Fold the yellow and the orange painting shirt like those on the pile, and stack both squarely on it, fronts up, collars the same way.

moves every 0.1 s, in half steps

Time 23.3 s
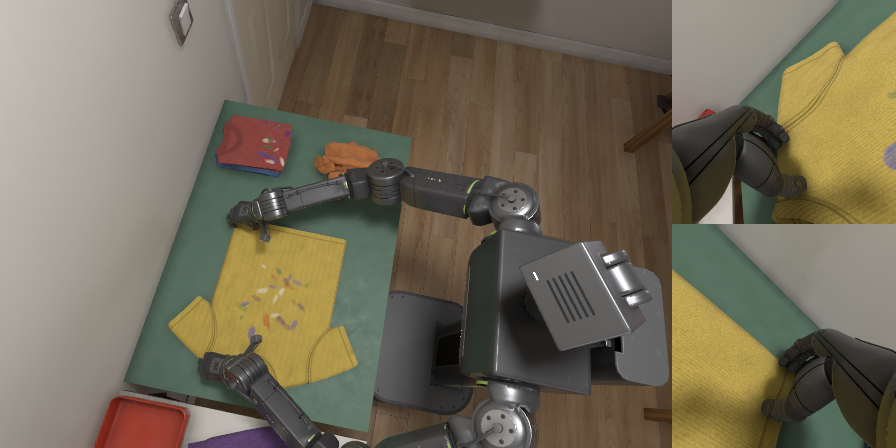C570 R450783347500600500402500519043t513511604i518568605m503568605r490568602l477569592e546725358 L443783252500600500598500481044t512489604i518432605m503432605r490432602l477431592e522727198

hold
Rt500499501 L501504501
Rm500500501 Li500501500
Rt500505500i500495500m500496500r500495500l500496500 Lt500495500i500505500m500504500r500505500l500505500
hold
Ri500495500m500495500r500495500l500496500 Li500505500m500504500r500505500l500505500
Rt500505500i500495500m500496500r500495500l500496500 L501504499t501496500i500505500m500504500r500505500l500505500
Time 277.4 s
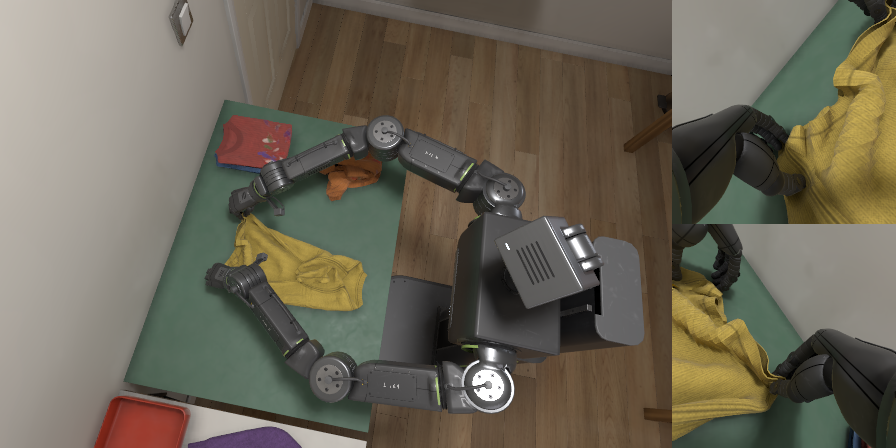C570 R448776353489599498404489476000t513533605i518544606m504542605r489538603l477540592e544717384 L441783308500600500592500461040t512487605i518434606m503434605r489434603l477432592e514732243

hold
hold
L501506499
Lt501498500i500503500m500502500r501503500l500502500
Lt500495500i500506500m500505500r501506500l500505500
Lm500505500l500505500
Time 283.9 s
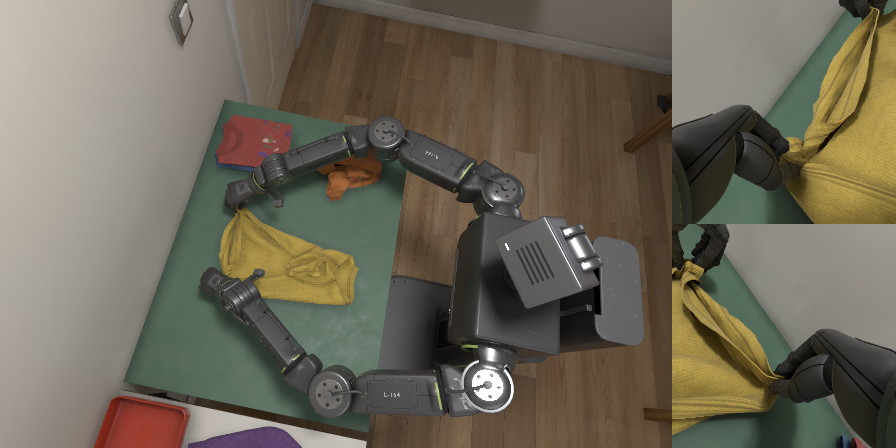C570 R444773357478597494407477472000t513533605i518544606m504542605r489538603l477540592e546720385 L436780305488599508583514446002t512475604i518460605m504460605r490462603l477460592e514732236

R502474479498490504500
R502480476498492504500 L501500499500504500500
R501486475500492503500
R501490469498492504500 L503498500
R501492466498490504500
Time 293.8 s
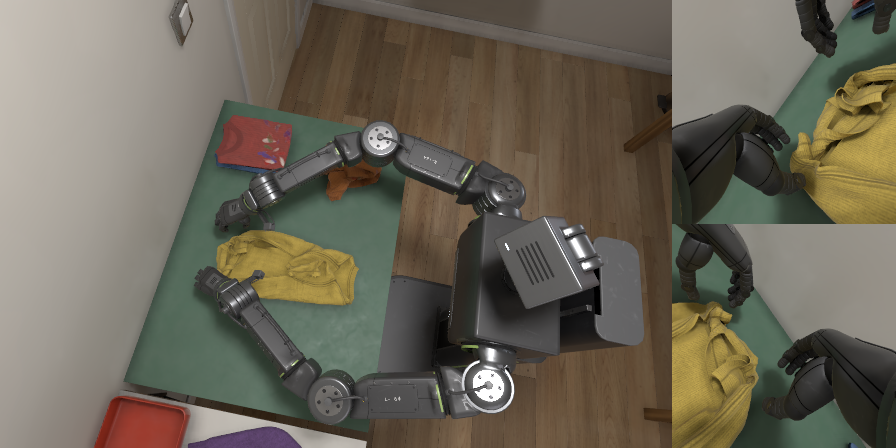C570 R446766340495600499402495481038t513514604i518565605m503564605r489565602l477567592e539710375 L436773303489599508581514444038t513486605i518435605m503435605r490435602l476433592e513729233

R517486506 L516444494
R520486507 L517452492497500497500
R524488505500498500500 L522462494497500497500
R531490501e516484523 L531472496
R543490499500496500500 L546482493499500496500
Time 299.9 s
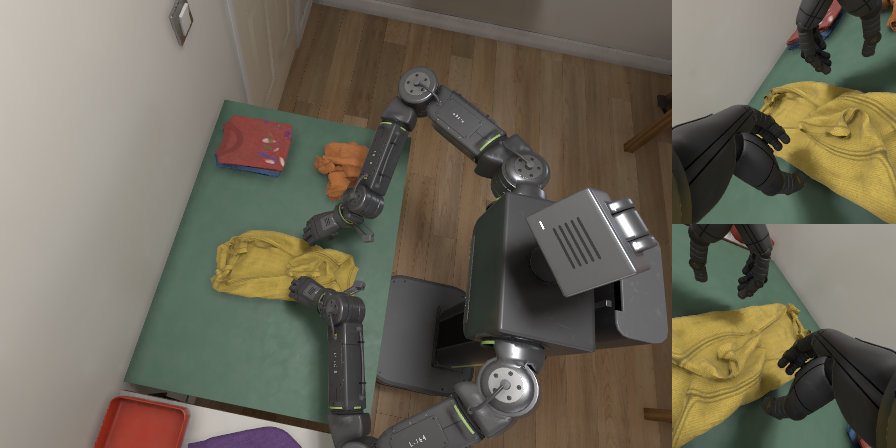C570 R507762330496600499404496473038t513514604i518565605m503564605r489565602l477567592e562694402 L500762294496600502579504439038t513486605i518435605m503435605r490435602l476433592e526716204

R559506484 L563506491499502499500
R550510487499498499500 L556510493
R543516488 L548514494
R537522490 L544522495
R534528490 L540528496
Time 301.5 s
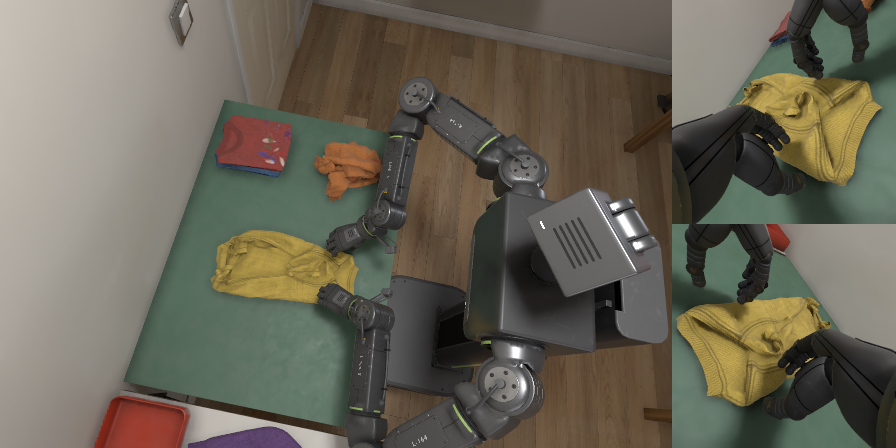C570 R522772326497600499404496473038t513514604i518565605m503564605r489565602l477567592e565703402 L517772292497600502579503439038t513486605i518435605m503435605r490435602l476433592e532723201

R503508494501506499500 L507508505499494499500
R502512493500508497500 L510512507499492496500
R502516493500510497500 L511516509499490496500
R502518493502510496500 L512518508497490497500
R502520493502508496500 L511518506499492499500e499512517
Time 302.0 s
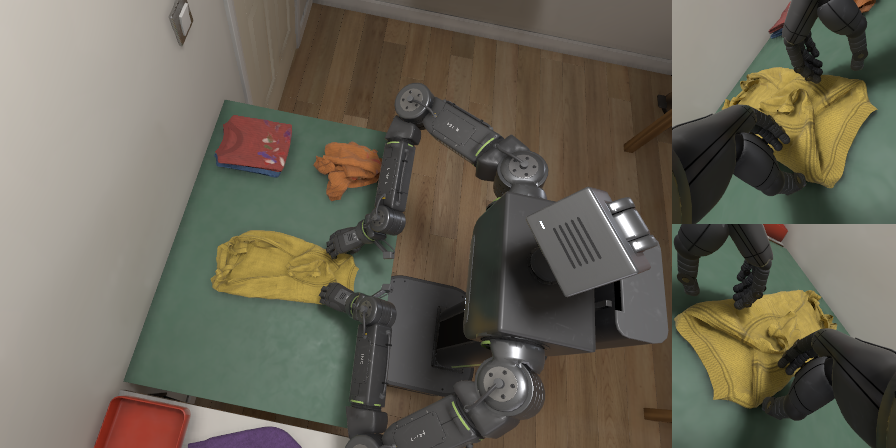C570 R522775325499600500402499479038t513514604i518565605m503564605r489565602l477567592e563705400 L519775294499600500583501444038t513486605i518435605m503435605r490435602l476433592e533726204

R502520496500506497500 L510518505499494499500
R502520496 L506518503
R501518499 L504520502
R501518499 L503520500
R503520500 L501520499
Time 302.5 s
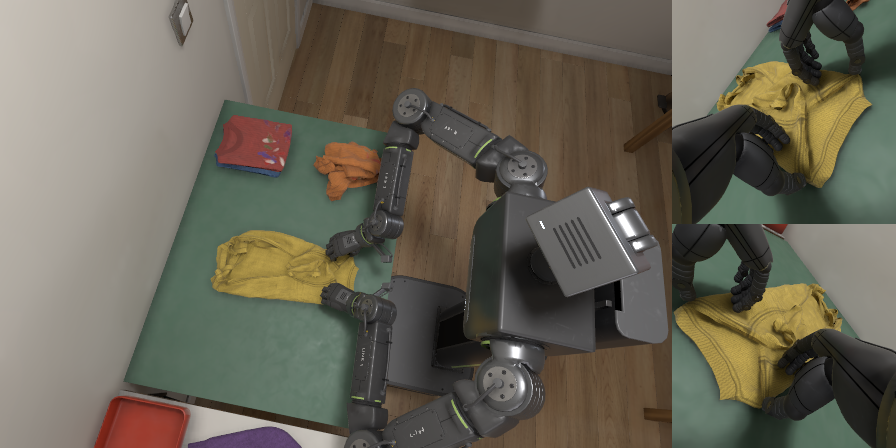C570 R522779325500600499402500480038t513514604i518565605m503564605r489565602l477567592e562708399 L519779295500600500584500445038t513486605i518435605m503435605r490435602l476433592e533728206

R503520500 L501520499
R503518500 L501518499
R501514499 L500514500
R501510499 L500510500
hold
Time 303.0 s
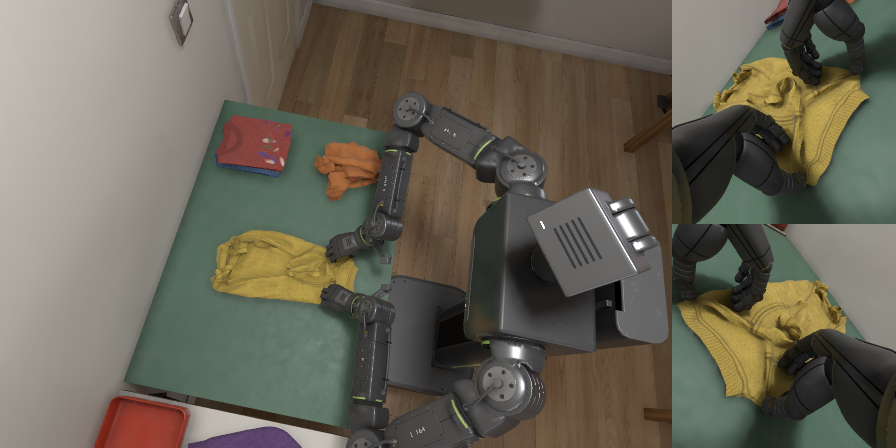C570 R522783325500600500402500480038t513514604i518565605m503564605r489565602l477567592e563710398 L519782295500600500584500445038t513486605i518436605m503436605r490435602l476433592e534730206

hold
L501504499i500500501
hold
Li500499501
Rm500501501 Lm500498501
hold
Rt500504500i500496500m500496500r500495500l500496500 Lt500495500i500505500m500504500r500504500l500505500
Rt500505500i500495500m500495500l500495500 Li500506500m500505500r500505500l500506500
Rr500495500l500495500 Lt500495500i500507500m500505500r500505500
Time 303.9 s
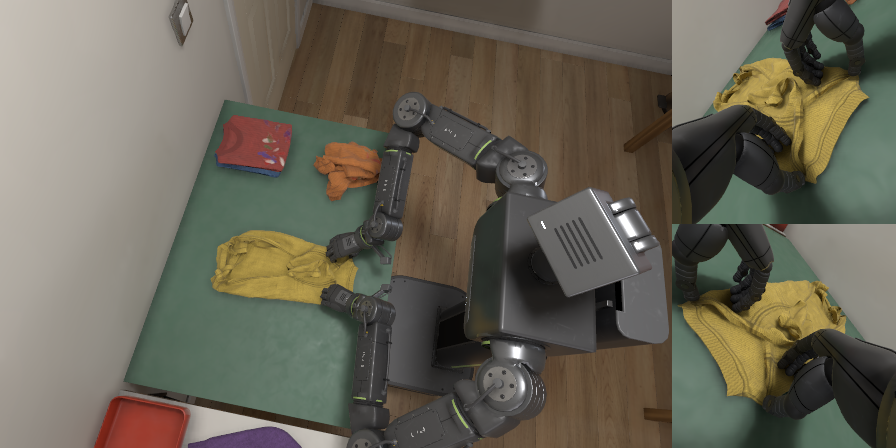C570 R522783325499600499402499480033t513516604i518563605m503562605r489562602l477564592e563711398 L519782295499600500584501445032t513483605i518438606m503438605r490438602l476437592e534730206

Rt500504500i500495500m500495500r500495500l500495500 Lt500495500i500507500m500505500r500505500l500506500
Rt500504500i500495500m500496500r500495500l500495500 Lt500495500i500507499m500505500r500505500l500505500
Rt500504500i500495500m500496500r500494500l500495500 Lt500495500i500508499m500505500r500505500l500505500
Rt500504500i500495500m500496500r500494500l500495500 Lt500495499i500507499m500505500r500505500l501505500
Rt500505500i500495500m500496501r500494500l500495500 Lt500495500i500506500m500505500r500505500l501505500
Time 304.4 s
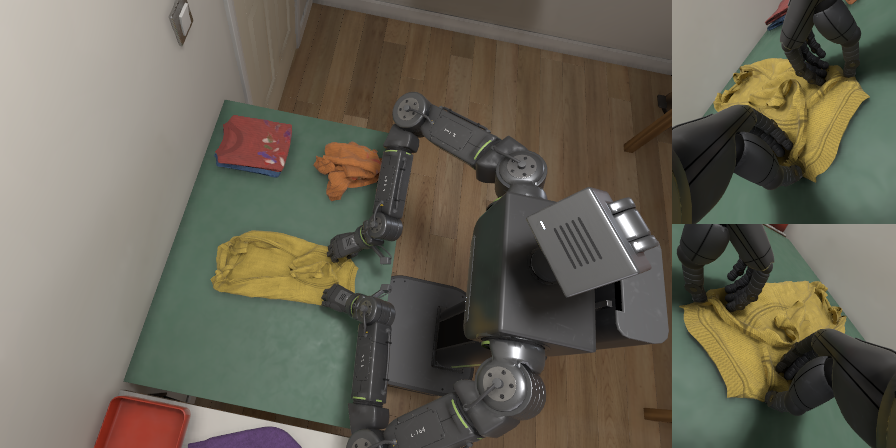C570 R522783325499600499402499480022t513521605i518557605m503556605r489554603l476556592e563711398 L519782295499600500584501445018t513477605i518446605m503445605r490445602l477445592e534730206

Rt500505500i500494500m500496501r500494500l500495500 Lt500495500i500506500m500505500r500505500l500505500
Rt500505500i500494500m500496500r500494500l501495500 Li500506500m500505500r500505500l500505500
Rt500505500i500494500m500495500r500494499l501494500 Lt500495499i500507499m500505500r500505500l500505500
Rt500505500i500493500m500495500r500493499l500495500 Lt500494500i499508499m500505500r500505500l500505500
Rt500505499i500493499m500495500r500494500l500495500 Li499508499m500505500r500505500l500505500
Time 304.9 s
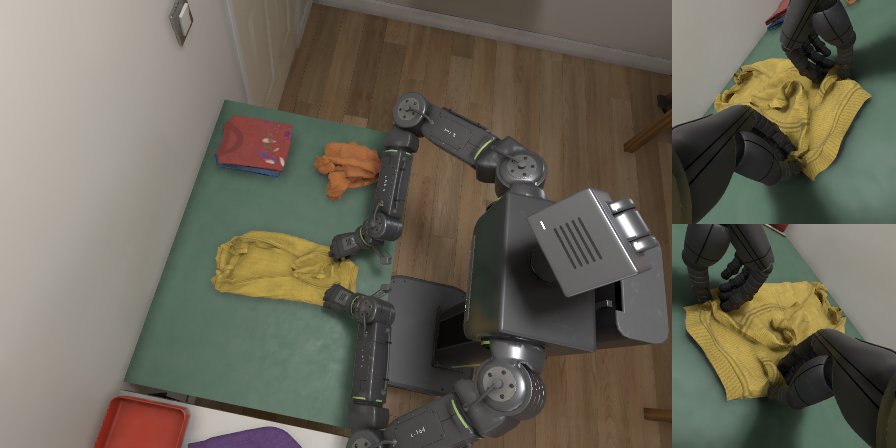C570 R522782324499600499402499480009t513528605i518550606m503550605r489546602l477548592e563711398 L519782295499600500584501445007t513471605i518452606m503452605r490453602l477452592e534730206

Rt500506500i500492499m500495500r500495500l500495500 Lt500495500i500507499m500505500r500506500l500505500
Ri500492499m500495500r500495500l500494500 Lt500493499i500502499m500506500r500506500l500505500
Rt500506500m500495500l500495500 Lt500492499m500506499r500506500l500505500
Rt500508499i499492498m500494500 Li499502499m500503499
Rt500504499i499496499 Lt500489496i499508498m501503498
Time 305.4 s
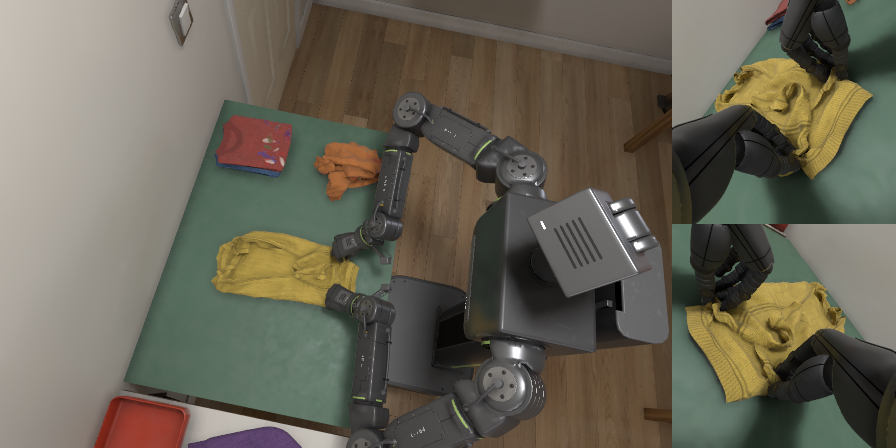C570 R522782324499600499402499480003t513529606i518545606m503545606r489539602l476541592e563710398 L519782295499600500584501445001t513469606i518454606m503456606r490461603l477460592e534730206

Rt500514496i499492497m501496498 Lt501480492i499513496m501506497
Rt502523492i499487495m501494497 Lt502474488i499517494m501508496
Rt503530487i498483493m501492495
hold
hold
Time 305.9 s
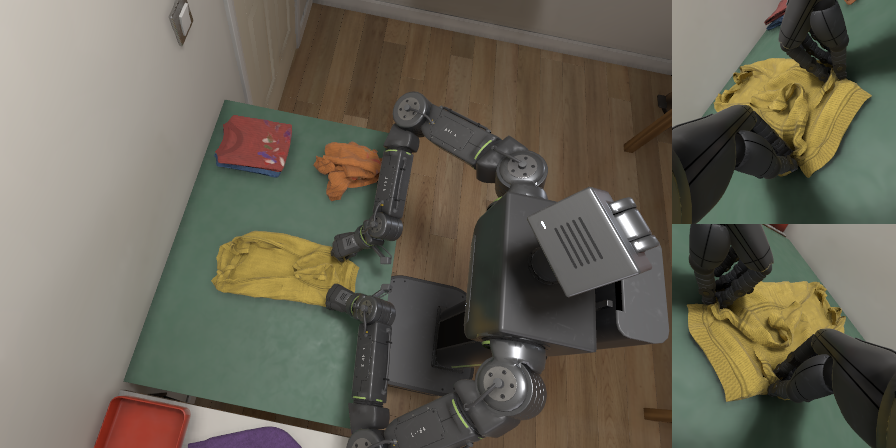C570 R522782325500600499402500480001t513530606i519544606m503545606r489539602l477540592e563710398 L519782295500600500584500445000t511467605i514455606m503457605r490462603l477460592e534730206

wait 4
R501502501 L500500497
R501496501501500501500 L500496497
R501488501e497490503 L500488497501498501500
R500478500500500503500e497484506 L499478499501498504500
R500468500498500504500 L499468499503500506500
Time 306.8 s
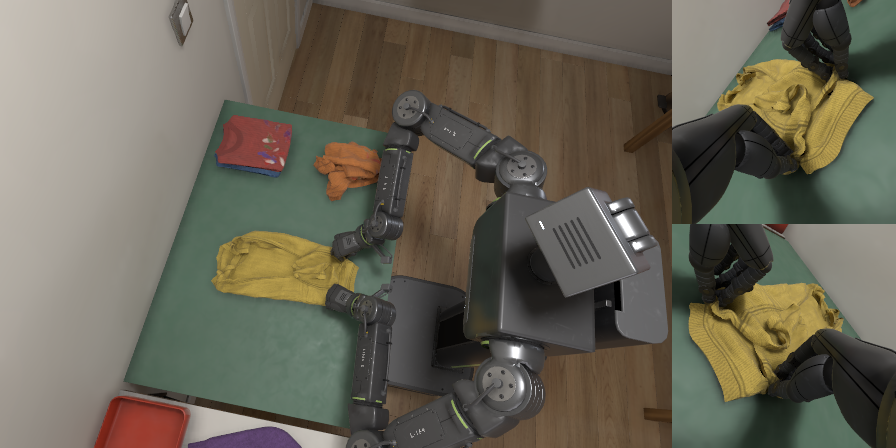C570 R522780325499600500402499480001t513530606i519544606m503545606r489539602l477540592e562709398 L519780294499600501584502446000t511467605i514455606m503457605r490462603l477460592e534729206

R499462501498502507500 L499464499503500506500
R499462501 L499462499504500504500
R499462501500500506500 L500460500504500504500
R496460501500500506500 L496458501e487482498
R493458501500500506500 L493456501503500506500e485480498
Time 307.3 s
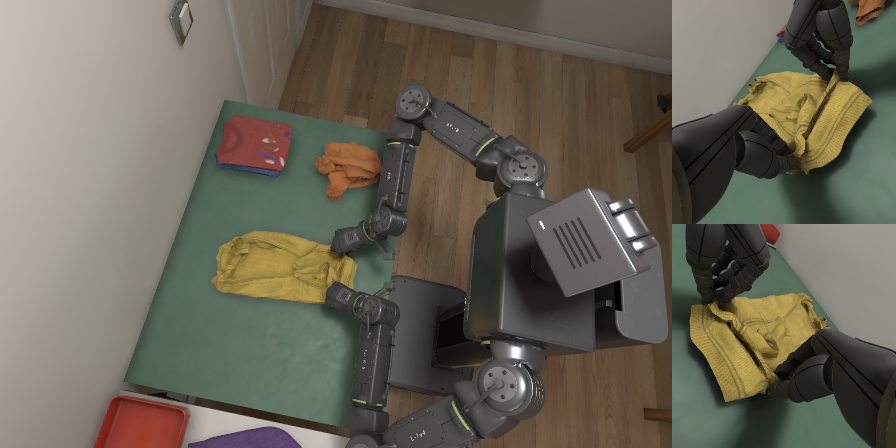C570 R521772325494600499402494481001t513530606i519544606m503545606r489539602l477540592e563706400 L518772295495600503584506446000t511467605i514455606m503457605r490462603l477460592e533727204

R489454502498500507500 L487452501503500506500
R486450502 L484448501503500506500
R481446503498500507500e498468507 L477442502503500506500
R480444505498500507500e497464506 L474440502503500506500
R477442505498500507500 L470438503503500506500
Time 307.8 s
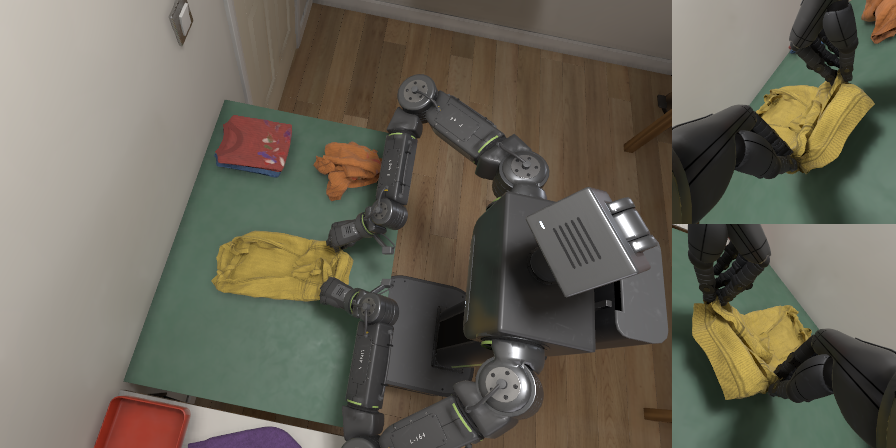C570 R517761326490599498402490481001t513530606i519544606m503545606r489539602l477540592e563700402 L513760295491599505583510446000t511467605i514455606m503457605r490462603l477460592e529722204

R474442505498500507500 L471438504504500504500
R474442505500500506500 L470436506505500506500e476458500
R474444505500500506500 L470438506505500506500e472444499
R477446505500500506500 L470442503503500506500e470436497
R477452505498500507500 L473446503503500506500e475438499
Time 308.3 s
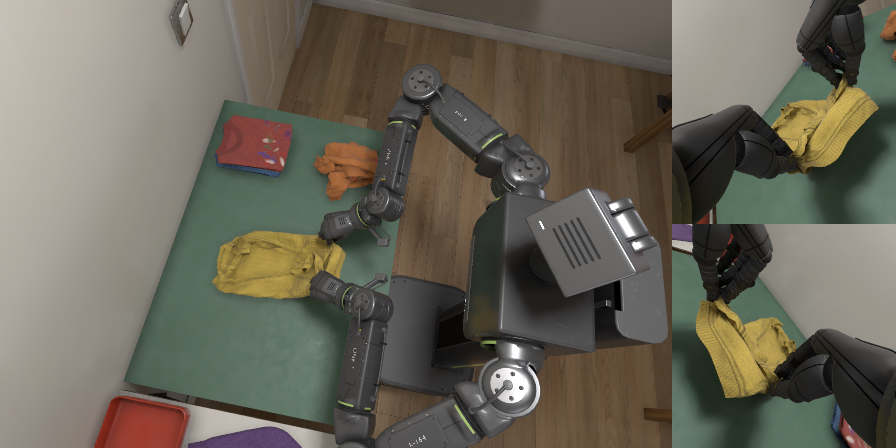C570 R511750327486599497403485481001t513530606i519544606m503545606r489539602l477540592e563693403 L506748296487599508583515446000t511467605i514455606m503457605r490462603l477460592e524712204

R481458503 L476454503e477440502
R484464504500500506500 L480460502503500503500e482442501
R489474502 L484470501
R491482502 L490478501501500501500
R496488501
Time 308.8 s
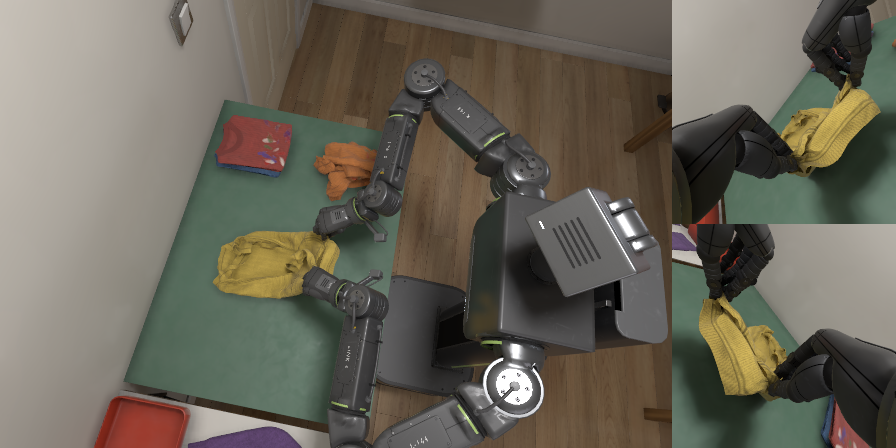C570 R507743328483598497403483481001t513530606i519544606m503545606r489539602l477540592e563690404 L502741297486599509583517446000t511467605i514455606m503457605r490462603l477460592e521702204

hold
L501498499
hold
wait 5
R497492500 L496492501501500501500
R489484502500500503500 L489484502
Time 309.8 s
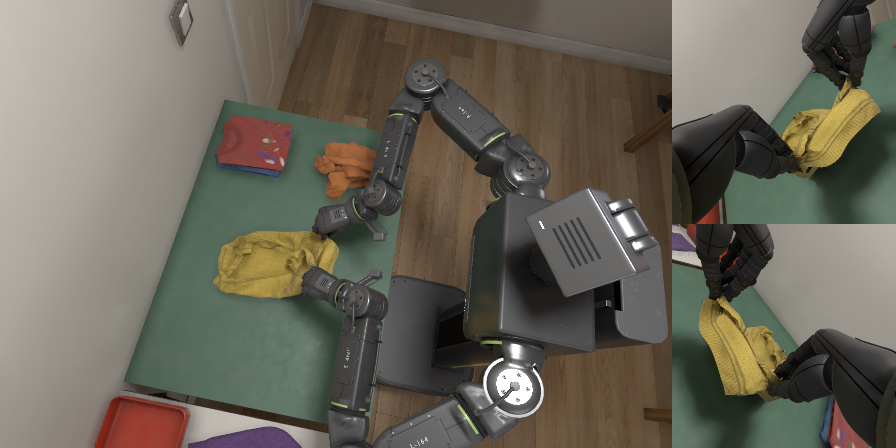C570 R507742328483598497403483481001t513530606i519544606m503545606r489539602l477540592e563689404 L502740297485598510583518446000t511467605i514455606m503457605r490462603l477460592e521702204

R476470506498500504500 L474470505501500504500
R464458508498500507500 L462458505503500506500
R453444511498500507500 L450444508504500507500
R443434512500500508500 L440434509504500507500
R436426513498500510500e493458495 L434426511505500509500
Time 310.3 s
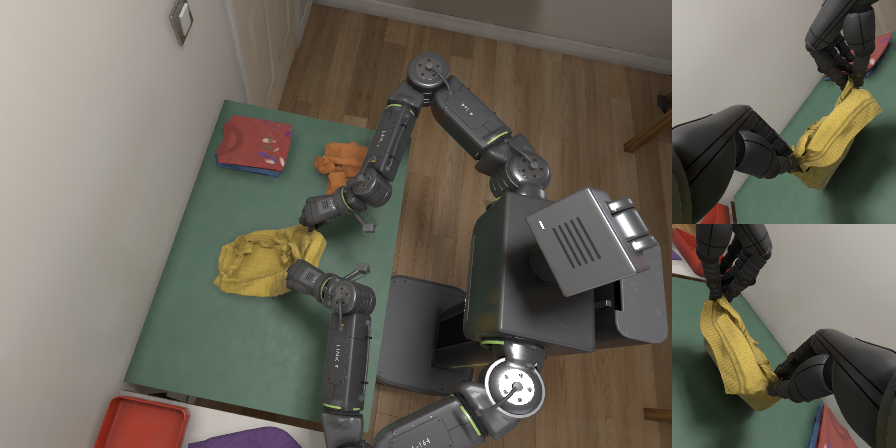C570 R497732330479598496404478481001t513530606i519544606m503545606r489539602l477540592e563685404 L492730299482598512582522447000t511467605i514455606m503457605r490462603l477460592e520698205

R431422514497500511500e491458490 L432422511505500509500
R431422514497500511500 L429422511507500510500
R433426515498500510500 L430426510507500510500e489468515
R437430514498500510500 L434428511507500510500
R441436513498500510500 L439436510505500509500
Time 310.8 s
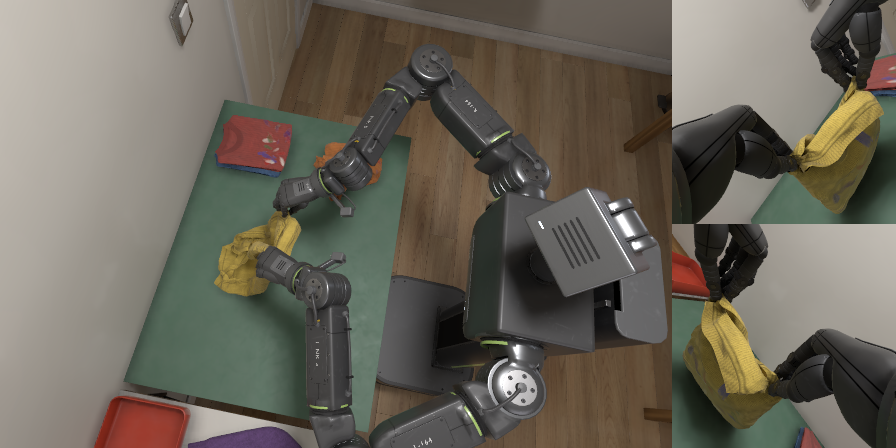C570 R482717333472596494406471482001t513530606i519544606m503545606r489539602l477540592e561677402 L477714301476596516580529448000t511467605i514455606m503457605r490462603l477460592e517690207

R446444512498500510500 L446444509504500507500
R450450511498500510500 L449450509505500506500
R450452511500500508500 L450452508504500507500
R450452511500500508500 L450452508505498509500
R450452511500500508500 L450454508505498509500
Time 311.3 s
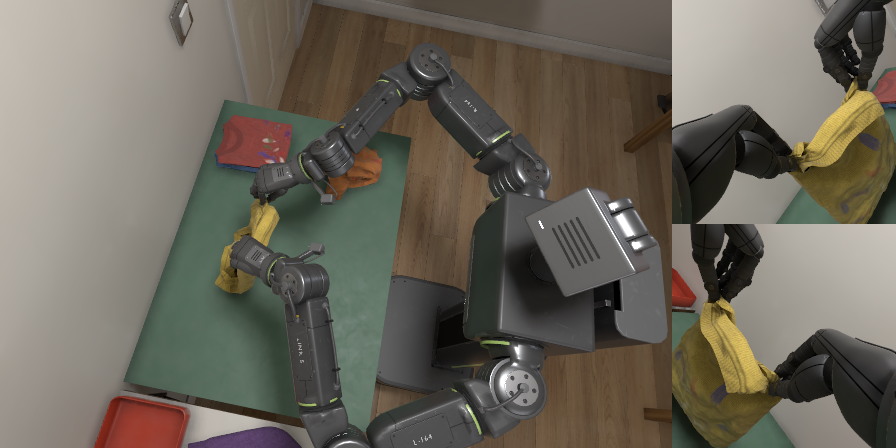C570 R471706335467594493408466482001t513530606i519544606m503545606r489539602l477540592e559674399 L465704303471594518579534449000t511467605i514455606m503457605r490462603l477460592e516686211

R450456511498500510500 L450454508505500509500
R453456511498500510500 L450456508504500507500
R454458509500500508500 L453458508504500507500e493480522
R457460509500500508500 L456462508505500506500
R460464507498500507500e484484479 L460464507504500507500
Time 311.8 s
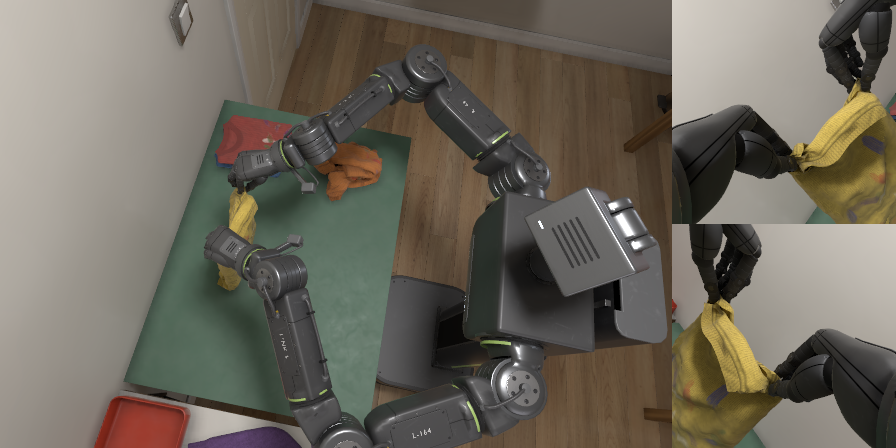C570 R460698337461592492410461482001t513531606i519544606m503545606r489539602l477540592e555672396 L454695305467592522577539450000t511467605i514455606m503457605r490462603l477460592e514682215

R466470507498500507500 L467470506
R473474506 L473474503503500506500
R480480505 L480480502
R487486504500502503500 L487486501
hold
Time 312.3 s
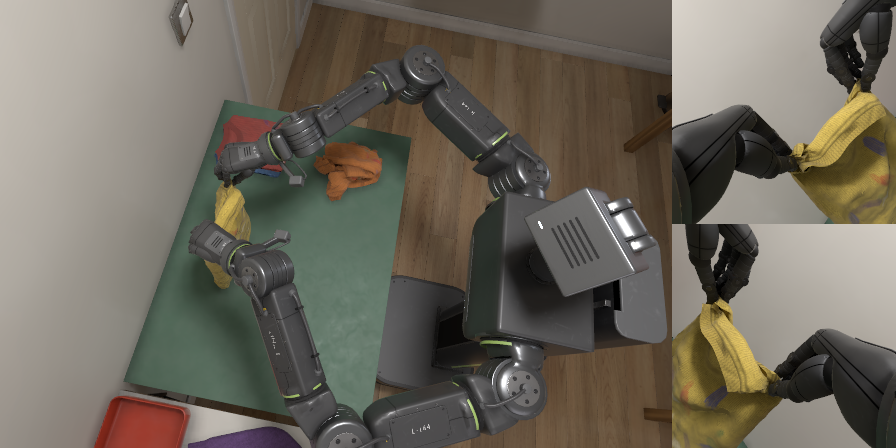C570 R454693339459591492411458482001t513531606i519544606m503545606r489539602l477540592e553669393 L448691306465591523576542450000t511467605i514455606m503457605r490462603l477460592e513681218

R499496499500500503500
hold
L503498500
R503498500
hold
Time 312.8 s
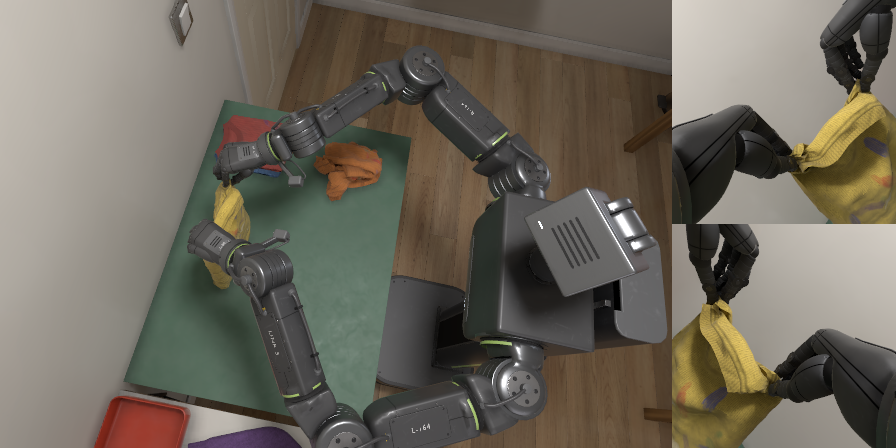C570 R454693339458591492411457482001t513531606i519544606m503545606r489539602l477540592e553669393 L448691306465591523576542450000t511467605i514455606m503457605r490462603l477460592e513680219

hold
R504490499e497494497 L503490500e500492503
R504476499e497478497 L501476499e500478503
R504458499e497462497 L501458499e500462503
R503442500e496450496 L504442499e498450504
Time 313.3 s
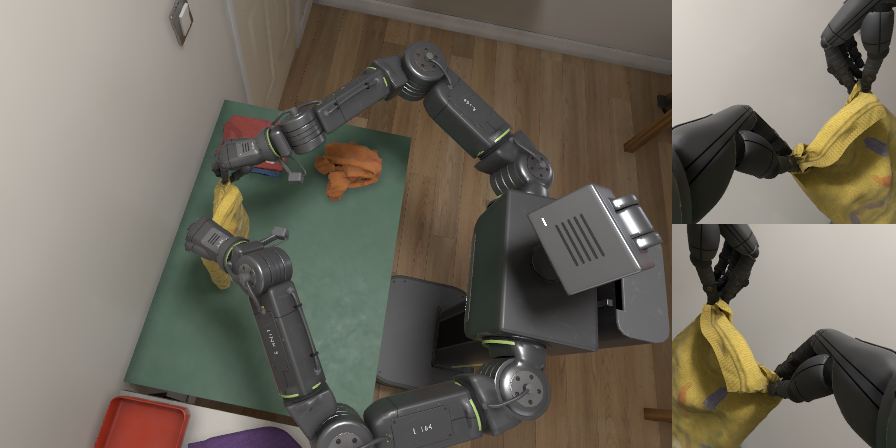C570 R454689339458591492411458482001t513531606i519544606m503545606r489539602l477540592e553666393 L448686306465591523576542450000t511467605i514455606m503457605r490462603l477460592e513677219

R503436500e496446496 L504436499e498444504
R503436500e496446496 L504436499e498444504
R501444499e496448496 L501444499e498448504
R501448499e496450496 L501446499e498450504
R503452497e497452497 L501452499e500452503
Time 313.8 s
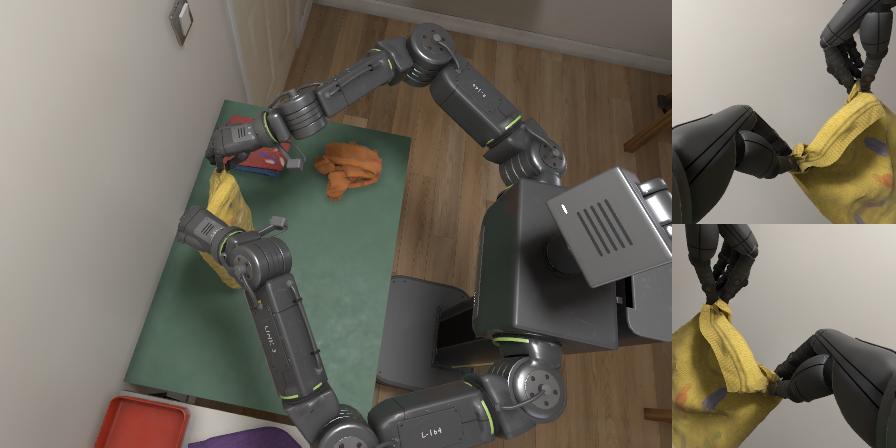C570 R454676339458591492411457482001t513531606i519544606m503545606r489539602l477540592e553655392 L448674306465591523576542450000t511467605i514455606m503457605r490462603l477460592e513666219

R504454499e497454497 L503452500e500454503
R504462499e496460498 L504462499e499460501
R503476500e496472498 L504476499e499472501
R503488500
hold
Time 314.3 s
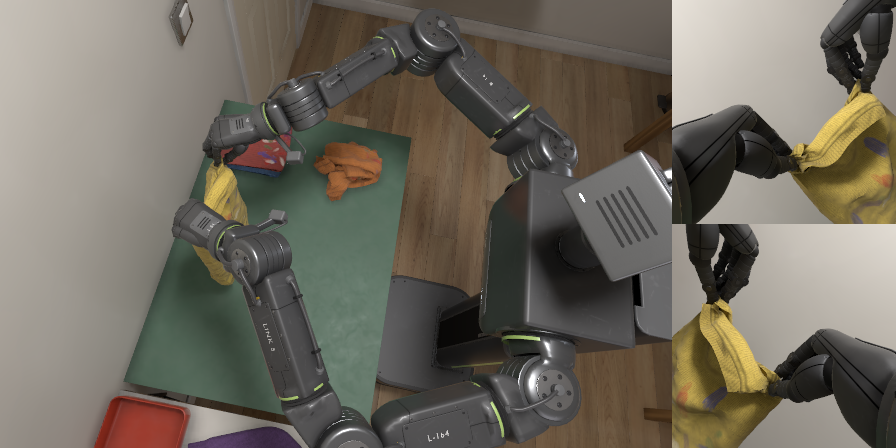C570 R454671339458591492411458482001t513531606i519544606m503545606r489539602l477540592e553647393 L448668306464591523576542450000t511467605i514455606m503457605r490462603l477460592e513658219

hold
hold
hold
hold
hold
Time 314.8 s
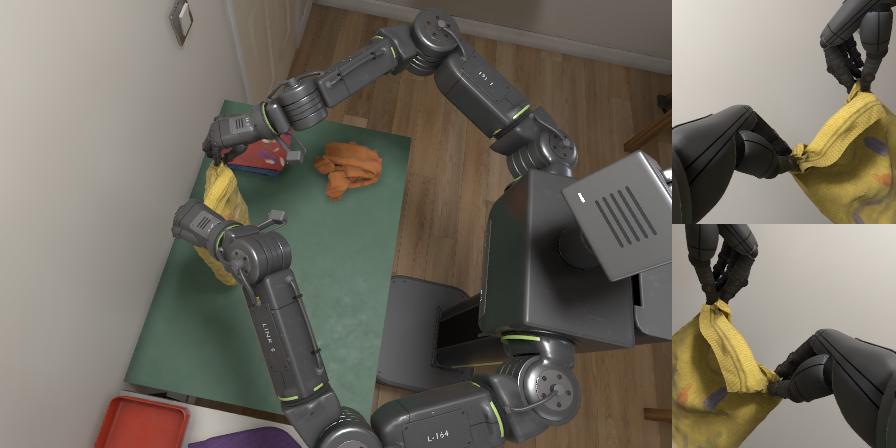C570 R454671339458591492411457482001t513531606i519544606m503545606r489539602l477540592e553647393 L448668306465591523576542450000t511467605i514455606m503457605r490462603l477460592e513658219

hold
hold
hold
hold
hold
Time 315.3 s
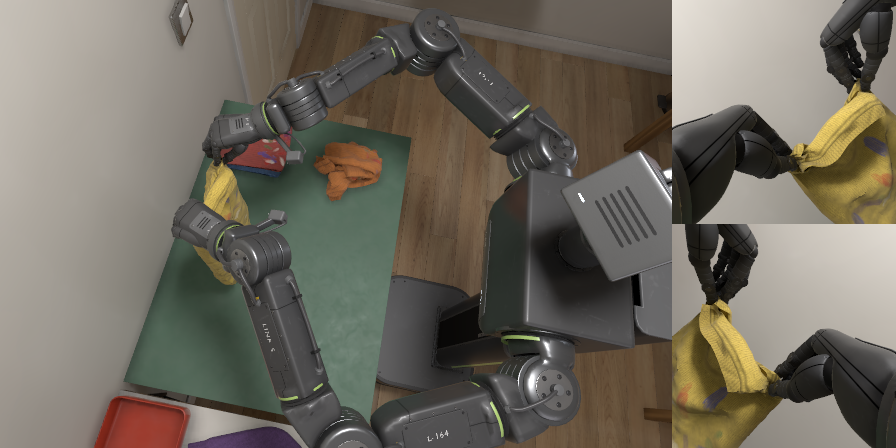C570 R454671339458591492411458482001t513531606i519544606m503545606r489539602l477540592e553647393 L448668306465591523576542450000t511467605i514455606m503457605r490462603l477460592e513658219

hold
hold
hold
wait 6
R497500500 L497498500
R490502501 L487500501501500501500
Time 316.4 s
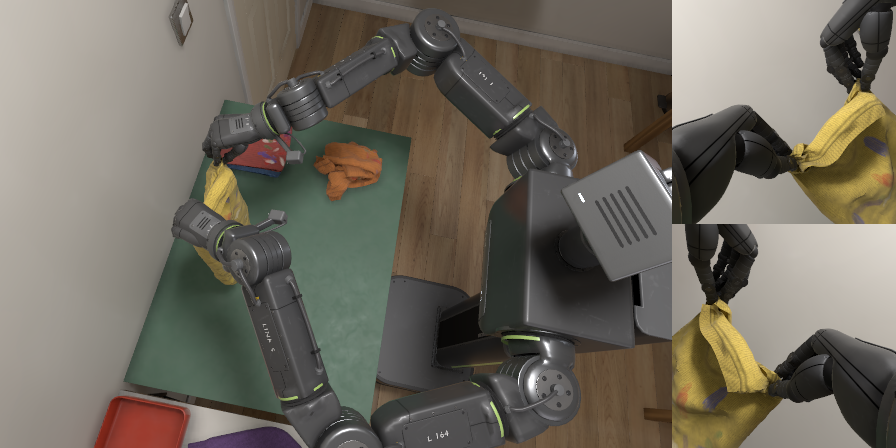C570 R454671339458591492411457482001t513531606i519544606m503545606r489539602l477540592e553647393 L448668306465591523576542450000t511467605i514455606m503457605r490462603l477460592e513658219

R476504503 L476504503
R464506506500500503500 L463506504503498503500
R454508507 L453510505
R446512506500500506500 L446512506503500503500
R444514507500502506500 L443514506503500506500
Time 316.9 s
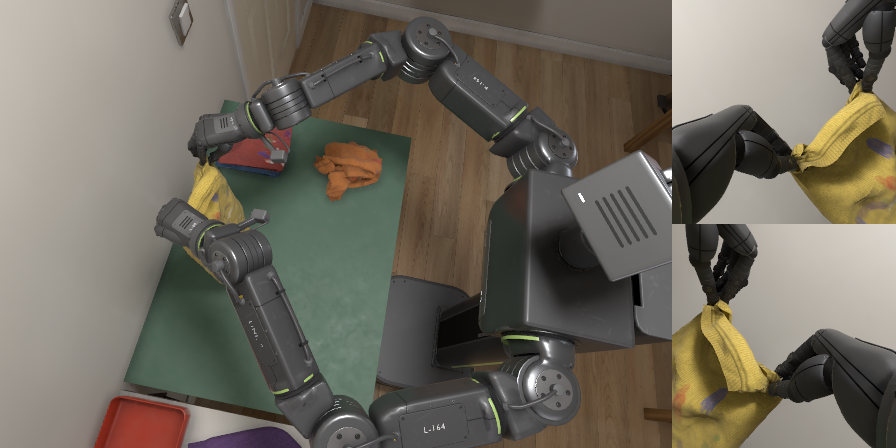C570 R446672340457590492412457482001t513531606i519544606m503545606r489539602l477540592e549649388 L439670308464590524576544451000t511467605i514455606m503457605r490462603l477460592e512659223

R442516507500502506500 L442514507
R446516506498500504500 L446516506503500506500
R452518506498500504500 L453518505
R464518506 L463518504
R479520503 L476518503
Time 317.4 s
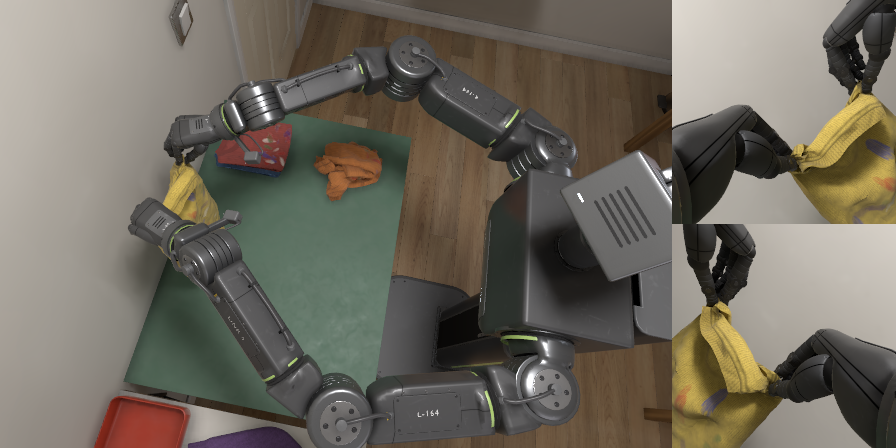C570 R434677341455589491413454483001t513531606i519544606m503545606r489539602l477540592e543653381 L428674309461589525574546452000t511467605i514455606m503457605r490462603l477460592e511661231

R494520500 L493520501
R509524498e500506500 L509522498
R523528495 L523528495
R534530493 L533532492e503514473
R541534492501500499500 L541536492499500499500
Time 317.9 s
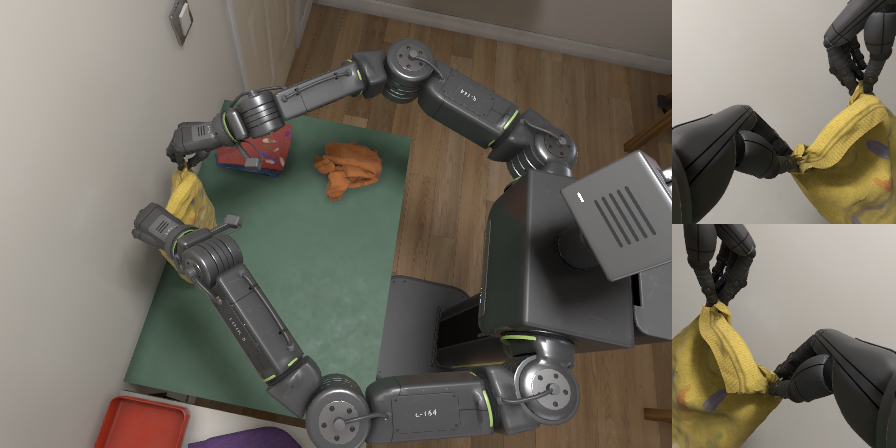C570 R435682341454589491413454483001t513531606i519544606m503545606r489539602l477540592e543654382 L428679309461588525574547452000t511467605i514455606m503457605r490462603l477460592e511664229

R546538491502500496500 L546538491499500496500
R549540491 L549540491
R550540492502500496500 L549540491499500496500
R550540489502500496500 L549540491497500497500
R550542489500500494500 L550540489496500496500
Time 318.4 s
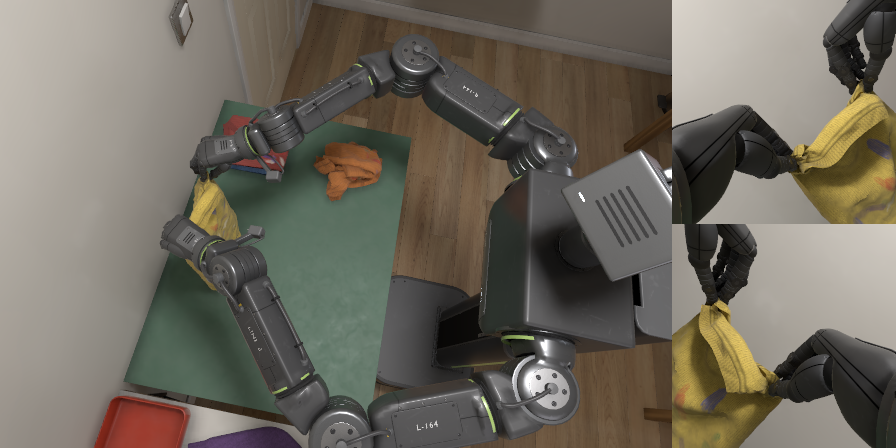C570 R444691339457590492412456483001t513531606i519544606m503545606r489539602l477540592e547658388 L438688307463590524575545452000t511467605i514455606m503457605r490462603l477460592e513669222

R553546490500500494500 L554544491496500496500
R557548488500498494500 L557548488497500494500
R563550489502498493500 L561552490497502494500
R564552487502498493500 L564552487497502494500
R567556487502500493500e519522521 L567554487495502494500e513522472
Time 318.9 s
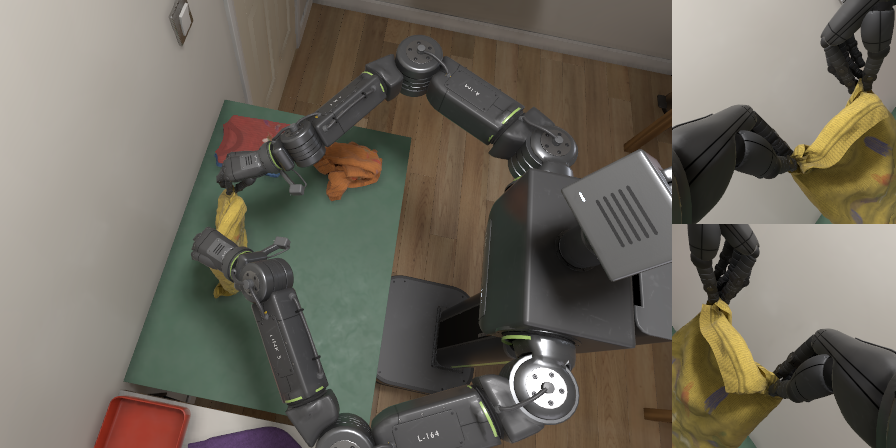C570 R456701337460592492410460482001t513531606i519544606m503545606r489539602l477540592e552664394 L450699305466591522577541450000t511467605i514455606m503457605r490462603l477460592e515675215

R569556486502500493500 L569556486496500493500e514520471
R571558486500498492500 L571558486496500493500
R571558486500498492500 L571558486496502493500
R573560485502498490500 L571558486493502493500
R571558486503498492500 L573558488495502491500
